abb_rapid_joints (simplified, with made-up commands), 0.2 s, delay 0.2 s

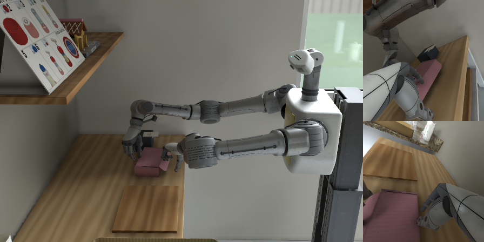R joints 68 24 -33 54 74 -81 -27, 793 -112 903, -17 -2 -99, 49 86 -10, 7, tips 16 35 135, 17 68 136, 7 47 80, -11 43 71. L joints 83 36 -102 108 13 -44 95, 629 -94 885, 22 -18 -96, -74 61 -29, 47, tips 11 -6 134, 17 -92 135, 7 -47 80, -10 -44 71. Torso joints 674. Base. Camera 402 1596 1784, 10 -92 -37, -99 -10 -1
T_ROB_R: MoveAbsJ [68.1,23.9,-33.4,54.0,74.0,-81.1,-26.8], v10, fine, tool0;
T_ROB_R: g_MoveTo 6.6;
T_ROB_R: Set_thumb [15.8,34.6,135.1];
T_ROB_R: Set_index [16.7,67.5,135.6];
T_ROB_R: Set_middle [7.1,47.4,80.0];
T_ROB_R: Set_ring [-10.7,43.4,71.2];
T_ROB_L: MoveAbsJ [83.4,36.0,-101.9,108.3,12.9,-44.1,95.3], v10, fine, tool0;
T_ROB_L: g_MoveTo 47.1;
T_ROB_L: Set_thumb [11.3,-6.0,133.6];
T_ROB_L: Set_index [17.0,-91.6,135.3];
T_ROB_L: Set_middle [6.9,-47.1,80.2];
T_ROB_L: Set_ring [-10.5,-43.9,70.8];
Set_torso [674.1];
Set_base [0.0,0.0,0.0];

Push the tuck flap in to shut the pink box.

T_ROB_R: MoveAbsJ [67.5,23.8,-33.4,53.8,74.1,-80.7,-27.0], v20, fine, tool0;
T_ROB_R: g_MoveTo 10.8;
T_ROB_R: Set_thumb [14.9,30.1,135.0];
T_ROB_R: Set_index [16.6,67.6,135.6];
T_ROB_R: Set_middle [7.1,47.5,79.8];
T_ROB_R: Set_ring [-10.7,43.4,71.3];
T_ROB_L: MoveAbsJ [83.3,35.8,-101.8,107.7,13.0,-44.1,95.4], v20, fine, tool0;
T_ROB_L: g_MoveTo 52.5;
T_ROB_L: Set_thumb [11.0,-5.9,133.3];
T_ROB_L: Set_index [14.1,-102.7,134.2];
T_ROB_L: Set_middle [6.9,-47.1,80.3];
T_ROB_L: Set_ring [-10.5,-43.9,70.7];
Set_torso [673.3];
Set_base [0.2,-0.2,0.0];
